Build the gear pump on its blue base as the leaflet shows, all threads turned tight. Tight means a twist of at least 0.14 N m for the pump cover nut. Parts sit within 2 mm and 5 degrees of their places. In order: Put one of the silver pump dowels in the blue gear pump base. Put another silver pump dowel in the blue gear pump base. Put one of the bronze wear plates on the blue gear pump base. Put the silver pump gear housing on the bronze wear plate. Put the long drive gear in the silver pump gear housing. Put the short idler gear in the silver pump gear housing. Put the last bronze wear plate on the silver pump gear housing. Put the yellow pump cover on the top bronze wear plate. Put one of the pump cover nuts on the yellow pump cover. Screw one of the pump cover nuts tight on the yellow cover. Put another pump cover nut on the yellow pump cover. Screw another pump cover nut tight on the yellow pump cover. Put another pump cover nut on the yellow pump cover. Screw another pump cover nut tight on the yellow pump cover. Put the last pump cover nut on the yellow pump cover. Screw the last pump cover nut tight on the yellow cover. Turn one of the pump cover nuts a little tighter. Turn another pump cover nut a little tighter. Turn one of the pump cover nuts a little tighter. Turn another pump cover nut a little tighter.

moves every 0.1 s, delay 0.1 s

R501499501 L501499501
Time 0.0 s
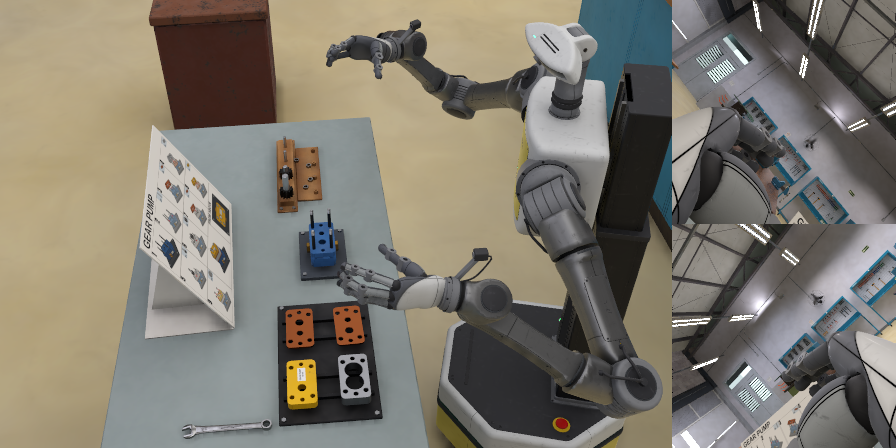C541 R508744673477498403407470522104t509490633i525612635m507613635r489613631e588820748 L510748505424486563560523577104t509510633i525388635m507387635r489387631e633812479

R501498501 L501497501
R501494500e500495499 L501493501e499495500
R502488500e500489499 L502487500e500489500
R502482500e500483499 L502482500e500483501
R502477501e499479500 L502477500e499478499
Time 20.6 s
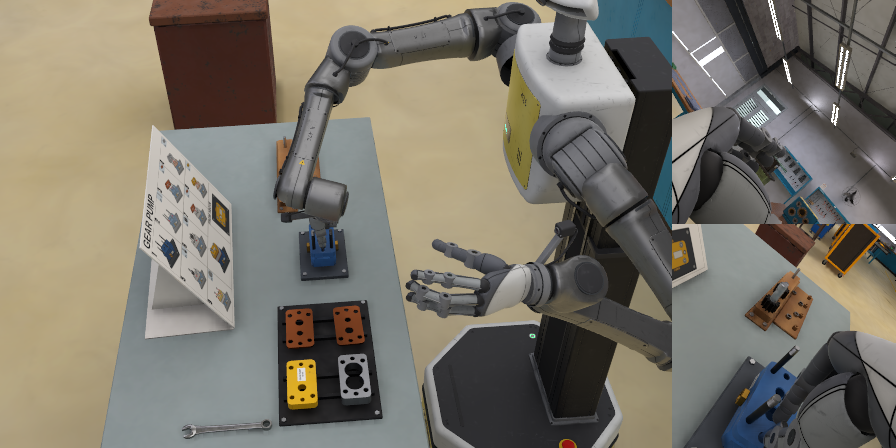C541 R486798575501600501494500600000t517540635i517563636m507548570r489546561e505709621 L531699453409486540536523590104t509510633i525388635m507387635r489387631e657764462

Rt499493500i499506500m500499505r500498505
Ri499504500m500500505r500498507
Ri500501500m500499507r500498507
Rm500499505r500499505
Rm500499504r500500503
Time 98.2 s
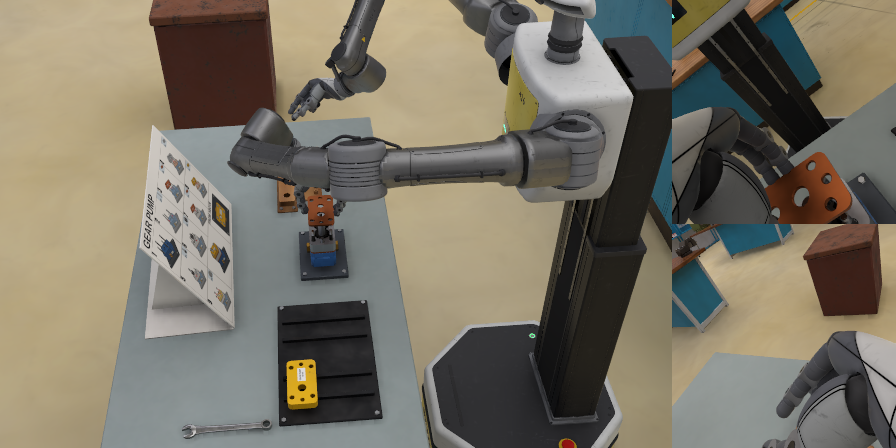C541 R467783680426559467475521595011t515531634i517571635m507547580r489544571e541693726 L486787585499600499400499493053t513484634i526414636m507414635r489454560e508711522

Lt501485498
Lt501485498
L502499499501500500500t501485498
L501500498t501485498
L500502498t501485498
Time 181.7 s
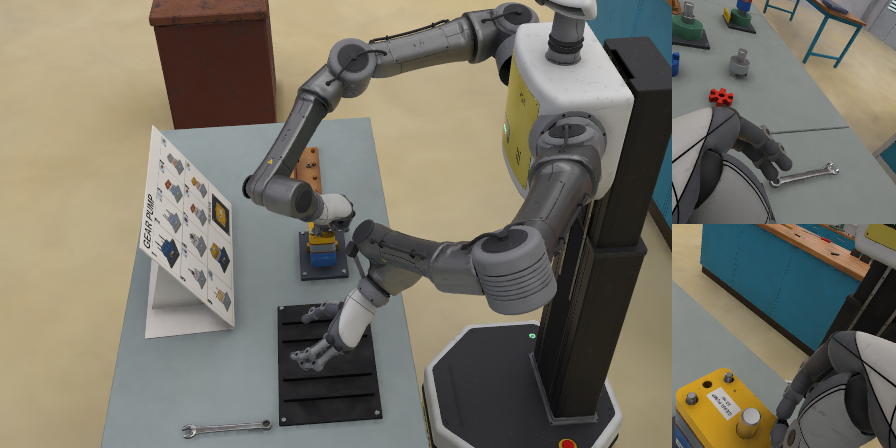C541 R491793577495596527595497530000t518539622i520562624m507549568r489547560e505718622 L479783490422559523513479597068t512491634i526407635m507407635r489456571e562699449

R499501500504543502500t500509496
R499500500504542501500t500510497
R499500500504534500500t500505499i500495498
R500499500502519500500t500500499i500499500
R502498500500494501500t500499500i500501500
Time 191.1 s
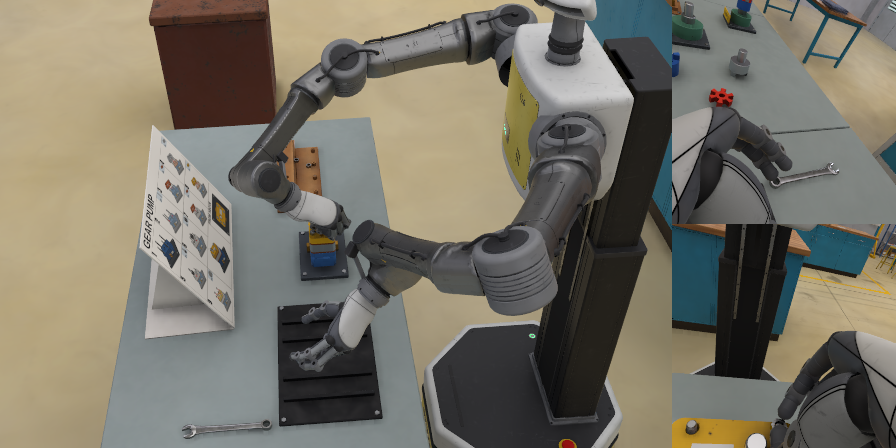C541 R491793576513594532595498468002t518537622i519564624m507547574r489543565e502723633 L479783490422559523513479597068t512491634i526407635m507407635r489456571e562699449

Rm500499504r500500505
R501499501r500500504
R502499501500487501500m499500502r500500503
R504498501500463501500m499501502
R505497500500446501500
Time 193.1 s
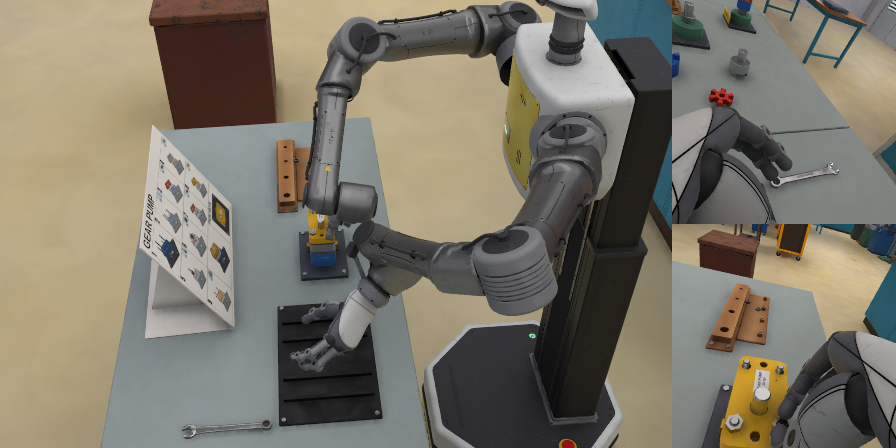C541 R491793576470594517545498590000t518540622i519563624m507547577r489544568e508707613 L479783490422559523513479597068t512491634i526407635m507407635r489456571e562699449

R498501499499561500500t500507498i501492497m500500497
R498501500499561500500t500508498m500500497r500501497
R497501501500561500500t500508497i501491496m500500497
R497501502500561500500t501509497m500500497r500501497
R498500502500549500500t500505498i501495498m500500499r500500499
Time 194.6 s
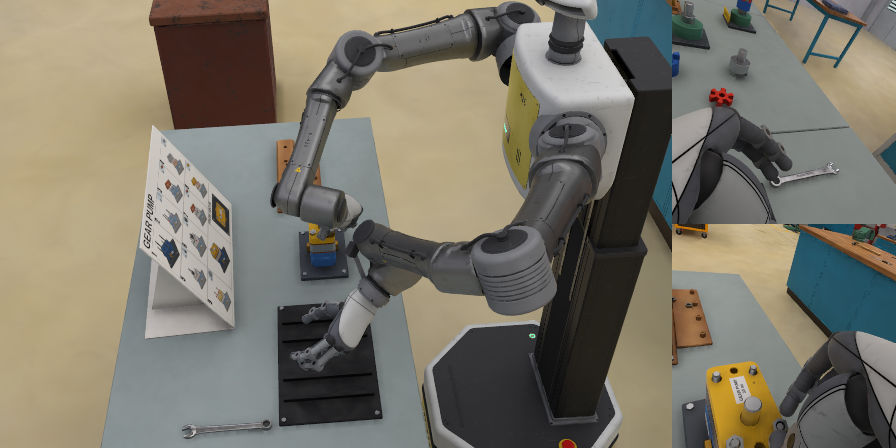C541 R491793577468594513535499594005t517535623i518567624m507546578r489544570e508702614 L479783490422559523513479597068t512491634i526407635m507407635r489456571e562699449

R502501504501438500500t501506500i501494500r500500501
R501500504501452500500
R502499503500476500500t500501499i500499499
R501500501500508500500t500504498i500496497r500500499
R501501499500537500500t501505498i501495497m500500497r500500497
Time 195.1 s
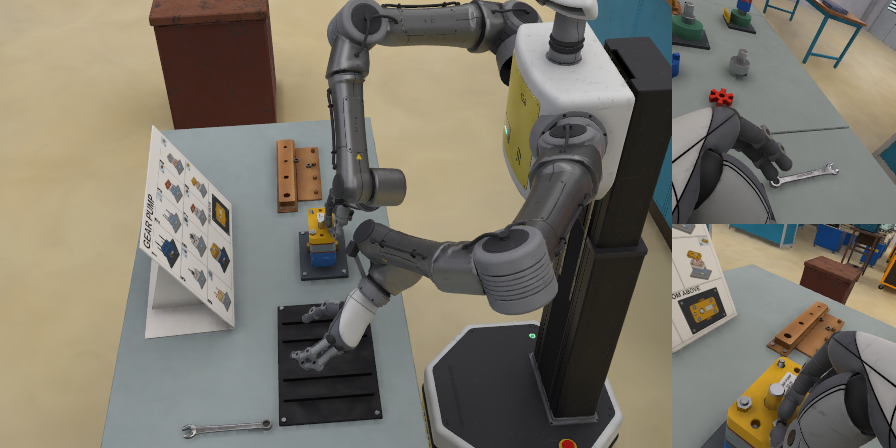C541 R491793577466594493477499597000t518539622i519562623m507547580r489544571e509692617 L479783490422559523513479597068t512491634i526407635m507407635r489456571e562699449

R500500497500554500500r500500497
R499501497500560500500m500500496r500500497
R499501498500561500500t500506498m500500497r500500497
R498501499500562500500i501493497m500500497r500500497
R498501499499562500500t501507498m500500497r500501497
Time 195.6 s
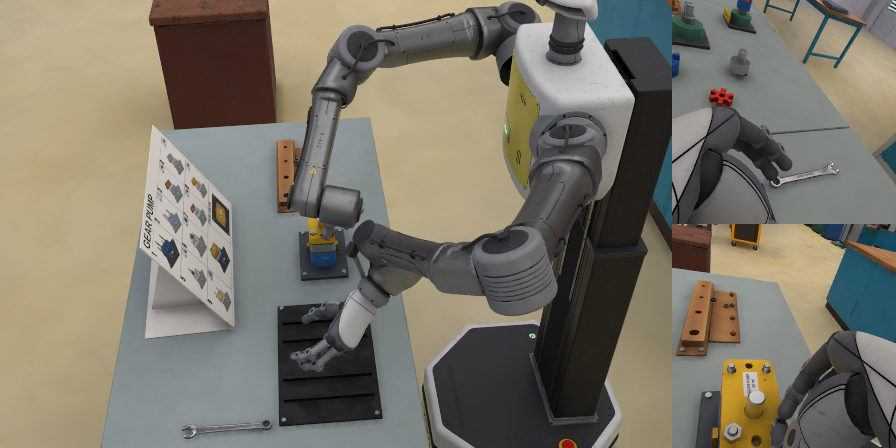C541 R491793576477594526571498571000t518540622i519563623m507547575r489544566e507711614 L479783490422559523513479597068t512491634i526407635m507407635r489456571e562699449

R498501500499561501500
R497501501500561501500t500508497i501491496m500500497r500501498
R497501502500561500500t500509497m500500497r500501497
R498500502499549500500t500505498i500495498m500500499r500500499
R500499502499526500500t500501500i501500500m500500502r500499501
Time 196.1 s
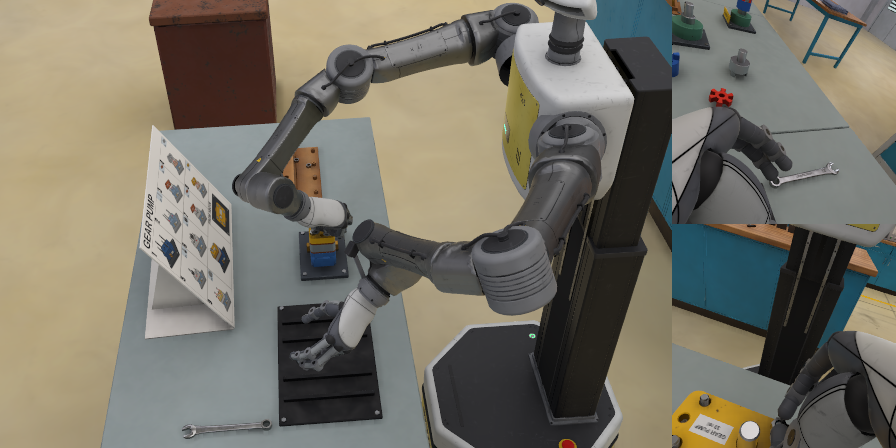C541 R490793576510594533597498476000t518540622i519562623m507547570r489545562e503723630 L479783490422559523513479597068t512491634i526407635m507407635r489456571e562699449

R501498502499509500500t500499500i500501500
Ri500501500
R502498501500501500500t500498500i500502500
Rt499495500i499504500m500500502r500500503
R501499502m500500505r500499505
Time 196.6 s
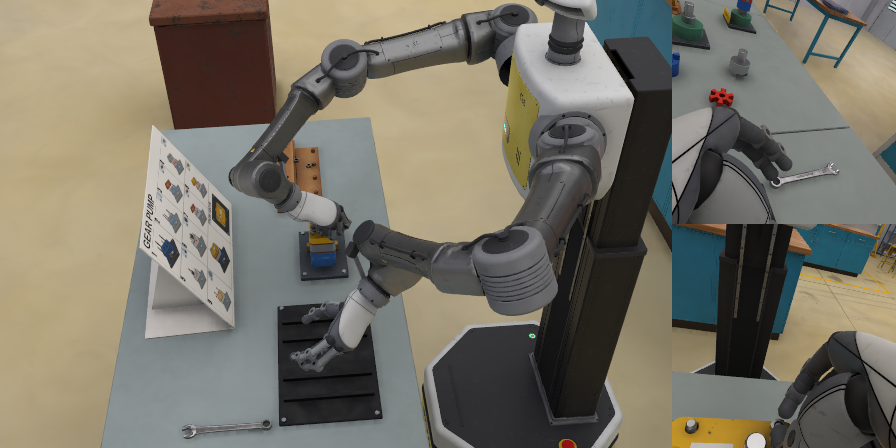C541 R491793576512594532595498468003t517537622i519565623m507547573r489544565e502723633 L479783490422559523513479597068t512491634i526407635m507407635r489456571e562699449

Rm500500506r500499506
R502499501500485500500t500499500m500500502
R504498501500461500500m499500502
R506497500500444500500m499500502r500500501e514482452
R506497500500438500500
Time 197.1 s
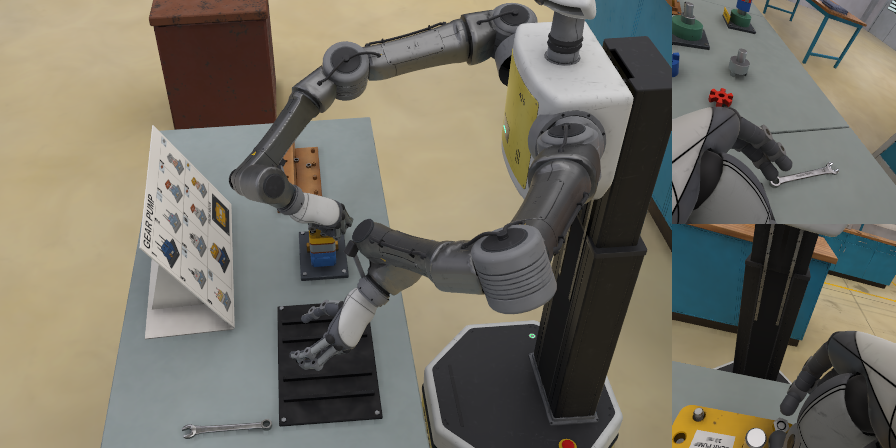C541 R491793576497594534599498513007t517534622i518567624m507547579r489543571e505720622 L479783490422559523513479597068t512491634i526407635m507407635r489456571e562699449

R505498502500438501500
R504498504501438501500i500499500
R503498505501438501500
R502499505501438500500t500501500i500499500
R502500504501438500500t501504500i501496500
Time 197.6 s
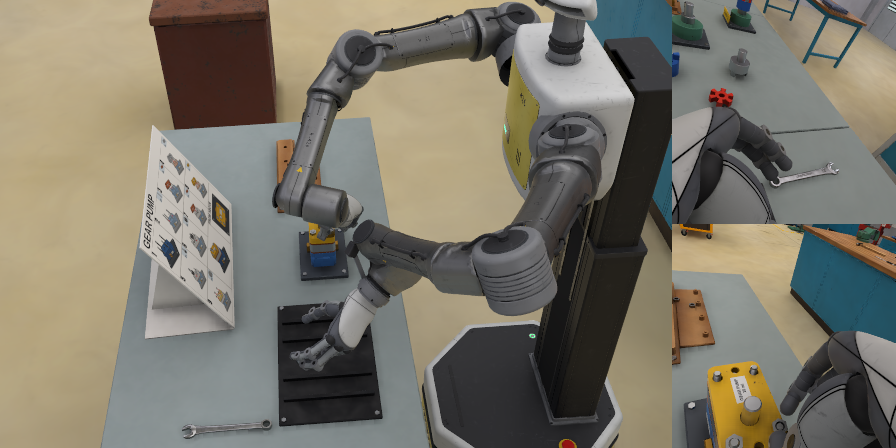C541 R491793577470594516544499590007t517534622i518567624m506547580r489543571e508702614 L479783490422559523513479597068t512491634i526407635m507407635r489456571e562699449

R502501504501438500500t501505500i501495500
R501500504500453500500t501505500i501495500
Rt501505500i500495500
R501499500500511500500t500502499i500498499
R501500498500539500500t500505497i500496497m500500499r500501499
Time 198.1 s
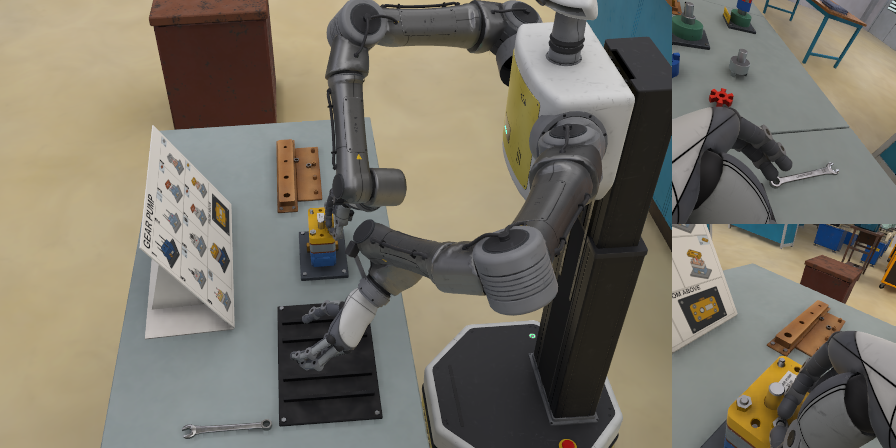C541 R491793577467594492473499596000t518539623i519563624m506547580r489543571e509693617 L479783490422559523513479597068t512491634i526407635m507407635r489456571e562699449

R500501497500555500500m500500497r500500497
R500501498500561500500t501506498i501494498r500500497
R499500498500561500500t500506499i501493498m500500497r500500497
R499500499500561500500t500507498m500500497r500500497
R498501499499561500500t500508497i501492496m500500497r500500497
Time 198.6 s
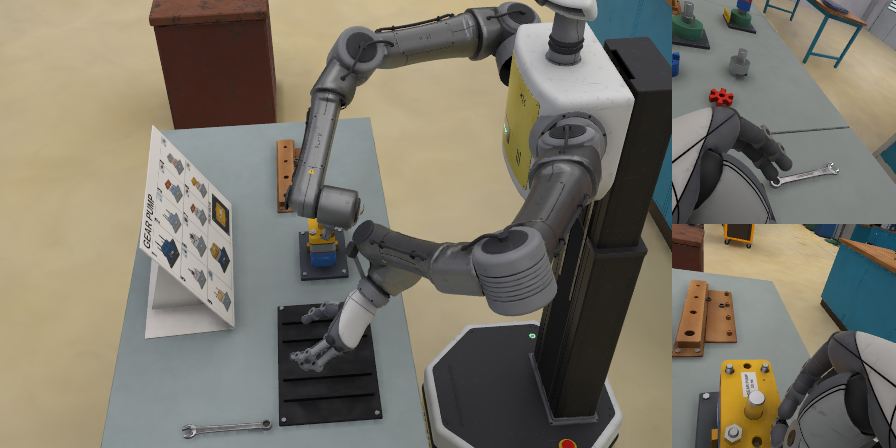C541 R491793576478594526572498569000t518540622i519563624m507547576r489544567e507711614 L479783490422559523513479597068t512491634i526407635m507407635r489456571e562699449

R498501500499561500500t501509497i502491496m500500497r500500497
R497501501499560500500t501510497m500500497r500501497
R497501502500561500500t501510496
R498500503500547500500t500505498i500496498r500500499
R500499503500525500500t500499500i499500500m500500502r500499502
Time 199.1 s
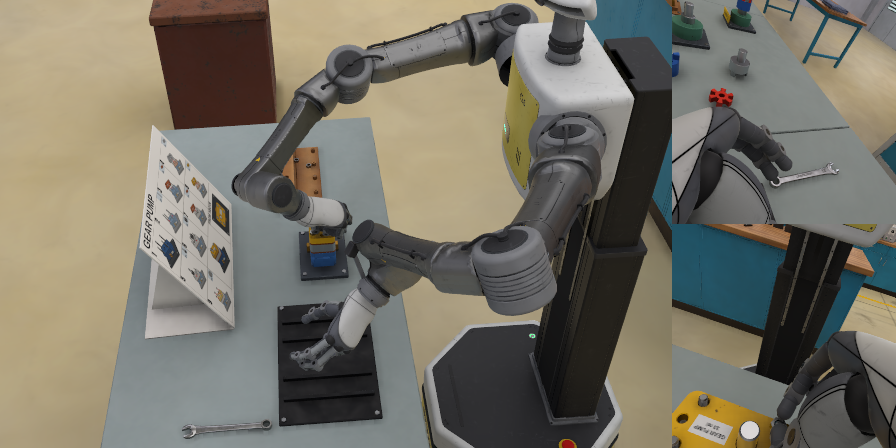C541 R490793576509594534598498481000t518540623i520562624m507547572r489544563e503724630 L479783490422559523513479597068t512491634i526407635m507407635r489456571e562699449

R502498502499493500500
R504497501499463500500t500498500i500501500e510488465
R506497500500444501500t500498500i500501500e513481453
R506497500501438501500t500496500i500503500m500500502r500500502
R505498502501438500500t499496500i499503500r500500504
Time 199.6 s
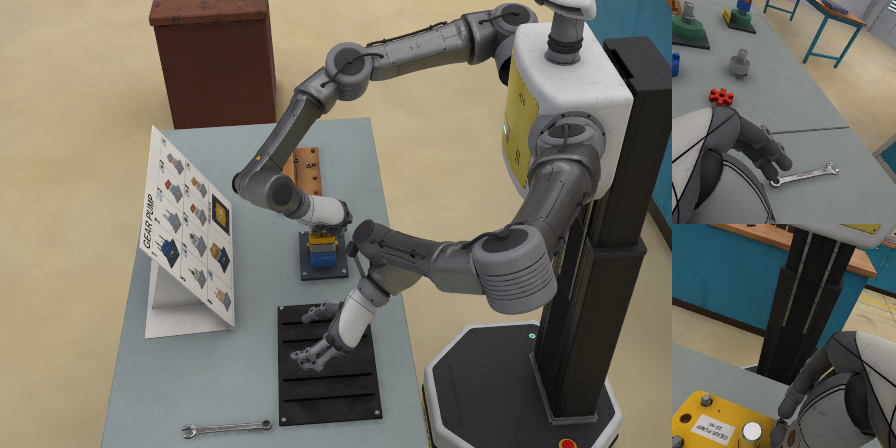C541 R491793576493594533597499524001t518538622i519564624m507547574r489543565e506717618 L479783489422559523513479597068t512491634i526407635m507407635r489456571e562699449

R504498505500438500500m500501504r500500505
R503499505500438500500m500500502
R502499505501438501500t500501500i500499500m500500504r500500503
R502500504501438501500t501505500i501495500
R502501504500438500500i501494500
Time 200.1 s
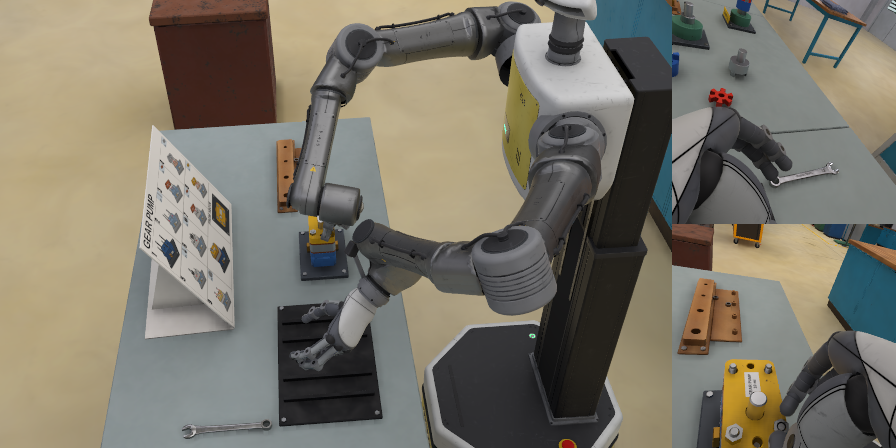C541 R491793577466594505512499599004t517536623i518566624m507547579r489543571e508699615 L479783490422559523513479597068t512491634i526407635m507407635r489456571e562699449

R502500504500454500500t501506500i501494500
R502499503501479500500t500501500i500498499
R501500500501511500500t500504498i500495497r500500499
R500501498500539500500t501505498i501495497m500500497r500500497
R500501497500555500500t501506498i501495498
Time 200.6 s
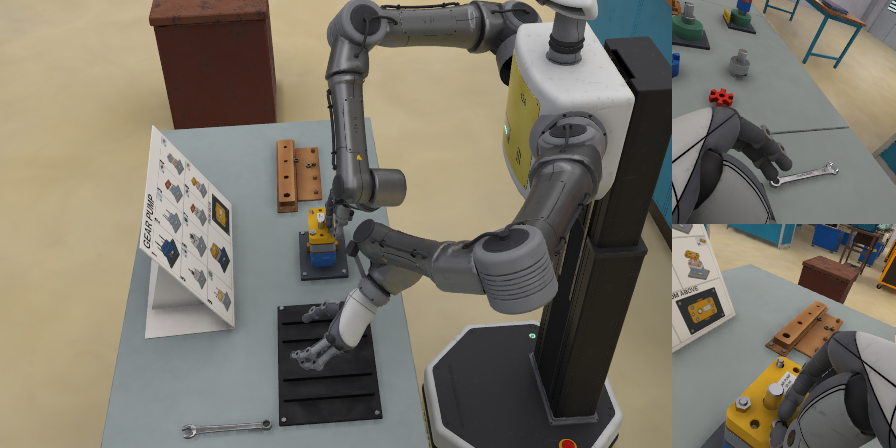C541 R491793577466594497485498599000t518539622i519562624m507547580r489543571e509696615 L479783490422559523513479597068t512491634i526407635m507407635r489456571e562699449

R500501497500560500500i501494498m500500496r500500497
R499501498499561500500t501507498i501493497m500500497r500500497
R499501499499561500500t500507498i501492497m500500497r500500497
R498501499499561500500t500508497i501491496m500500497r500500497
R498501500500561500500
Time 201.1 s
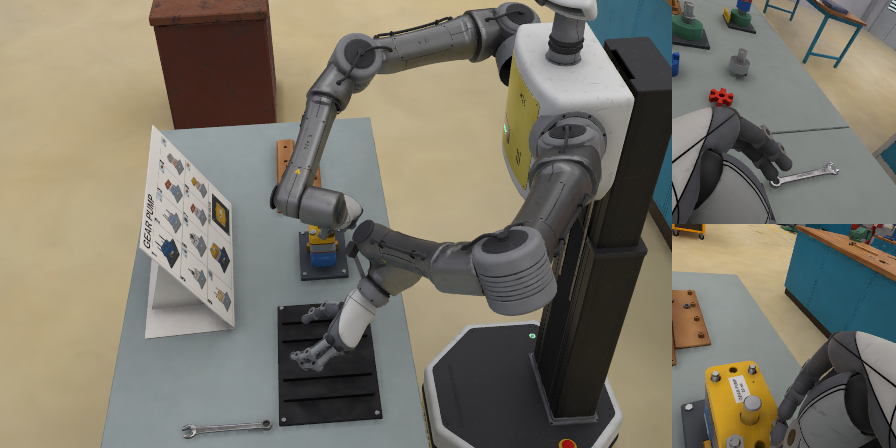C541 R491793576484594530586498552000t518540623i519562624m507547573r489543565e507715616 L479783490422559523513479597068t512491634i526407635m507407635r489456571e562699449

R498501500500561501500t501510496i502490495m500500497r500501497
R497501501500561501500t501510496e488521537
R498500502499547500500t501505498i501495498m500500499r500500499
R499499503499525500500t500500501i499500500m500500502r500499502
R501498502t500499500i499501500
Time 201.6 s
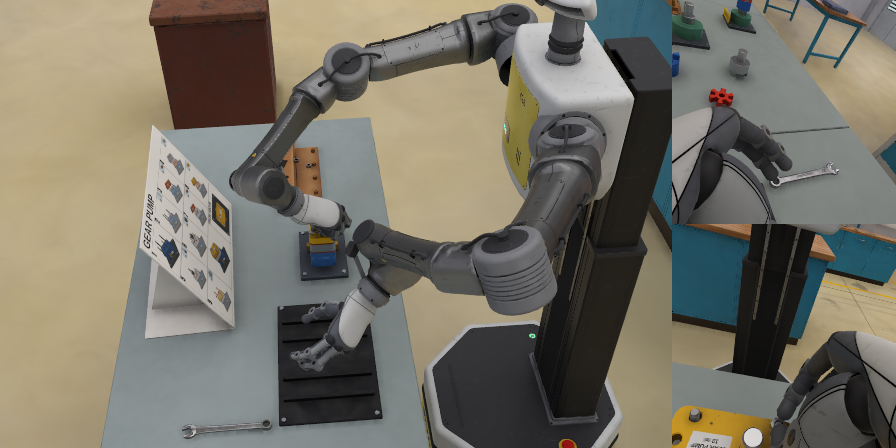C541 R490793576511594533596498472000t518539622i519562624m507547571r489544563e502723632 L479783490422559523513479597068t512491634i526407635m507407635r489456571e562699449

Ri500501500
Rt500498500i500502500
R501499502t500497500i500503500m500500502r500500502
Rt499496500i499504500r500500504
Rm500501504r500500505
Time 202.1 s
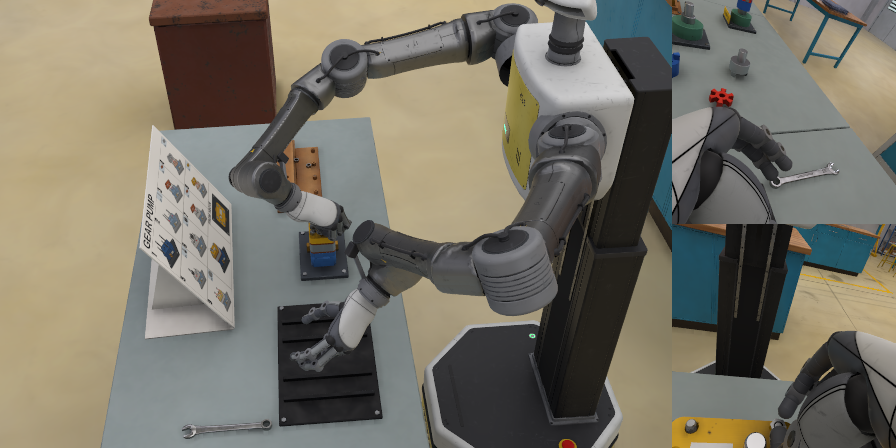C541 R490793576512594532595499469004t517536623i519566624m507547574r489543567e502723632 L479783490422559523513479597068t512491634i526407635m507407635r489456571e562699449

R502499501500495500500i500501500m500501504
R503498501500474500500m500500502r500500502
R505498500500452500500m500500502r500500501
R506497500500440500500m500500502r500500501
R506498501500438500500
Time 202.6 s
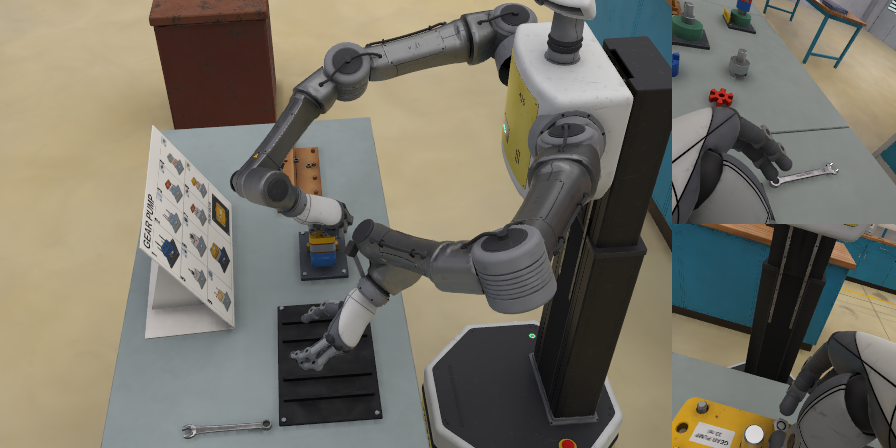C541 R491793576493594533597498524007t517535623i519567624m507547578r489543571e505719620 L479783490422559523513479597068t512491634i526407635m507407635r489456571e562699449

R504498504501438501500m500500502
R503498505501438501500e509462483
R503499505501438501500e507462490
R502500505501438500500t501503500i500497500e505464498
R502500504501438500500t501506500i500494500e504464504
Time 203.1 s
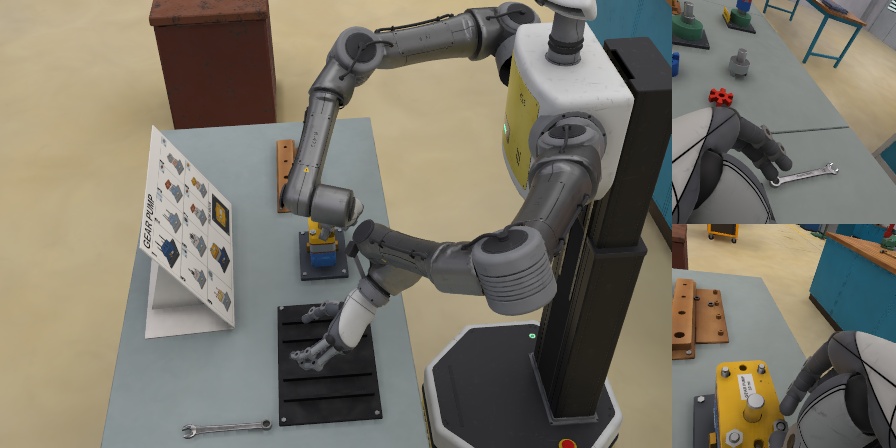C541 R491793577467594509523499597006t517535623i519567624m507547580r489543571e508701615 L479783490422559523513479597068t512491634i526407635m507407635r489456571e562699449

R501500504500444500500
R502500503500466500500t501506500i501494500
R501500502500494500500t500503499i500497498
R501500499500526500500t500505498i501495497m500500498r500501498
R500501498500548500500t501506497m500500496r500500497
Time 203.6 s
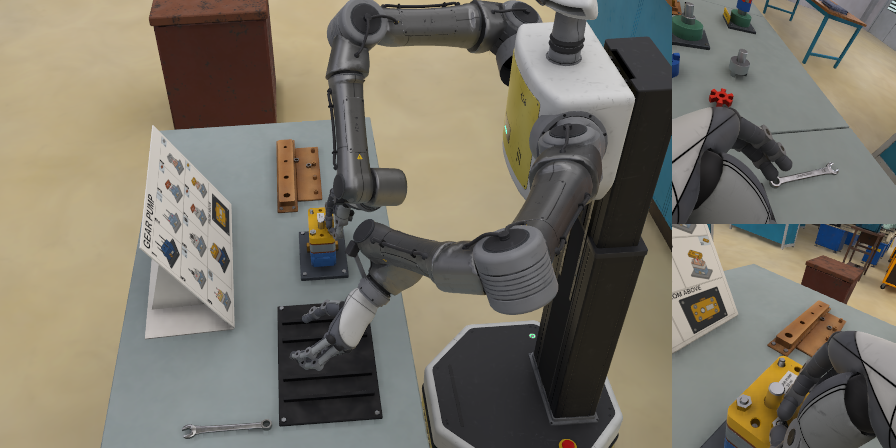C541 R491793577465594496485499599000t518539623i519562624m507547580r489543571e509694616 L479783490422559523513479597068t512491634i526407635m507407635r489456571e562699449

R500501497500559499500t501506498r500500497
R499501498500561500500t500506498i501494497m500500497r500500497
R499501498500562500500t500506498i501493497m500500497r500500497
R499501499500561500500t500507497i501492496m500500497r500500497
R498501500499561500500t501508497i502491496m500500497r500501497
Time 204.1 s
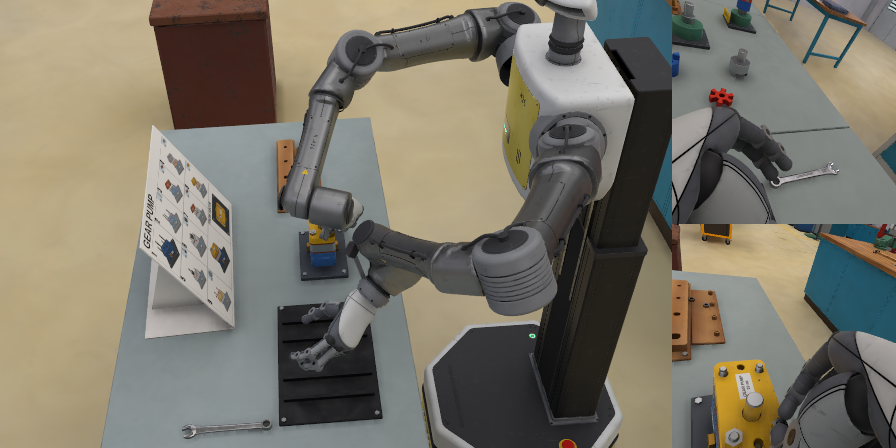C541 R491793576481594529579498561000t518540622i519563624m507547574r489543565e507714615 L479783490422559523513479597068t512491634i526407635m507407635r489456571e562699449

R498501500499561501500t501509497m500500497
R497501501500561501500t501510497i502490496m500500497r500501498
R497500502500557500500t501507498i501493497
R499499503499537499500t500502499i500498499m500500501r500499500
R501498502499510500500t500499500i500501500m500500502r500499501
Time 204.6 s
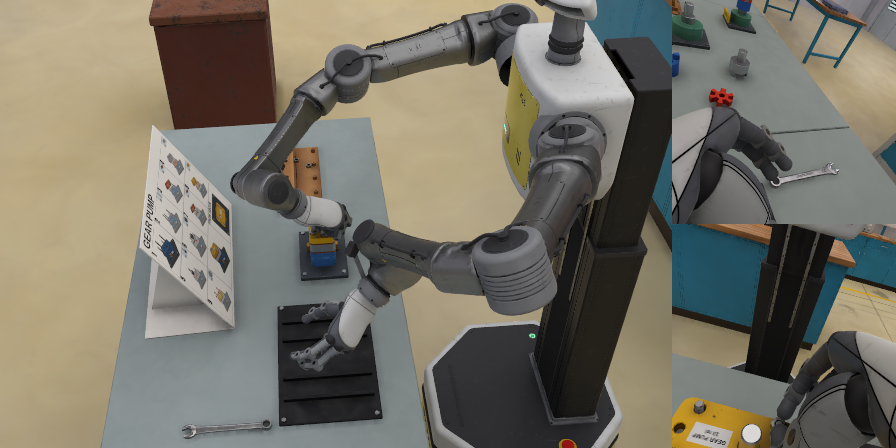C541 R490793576510594533597499475000t518540623i520563624m507547570r489545563e503724631 L479783490422559523513479597068t512491634i526407635m507407635r489456571e562699449

R503498501500477500500i500501500
R505497500500453500500t500498500i500501500
R506497500500441500500t500498500i500502500
R505497502500438500500t499496500i499504500m500500503r500500503e512472466
R504498504501438500500i499503500m500500505r500500505
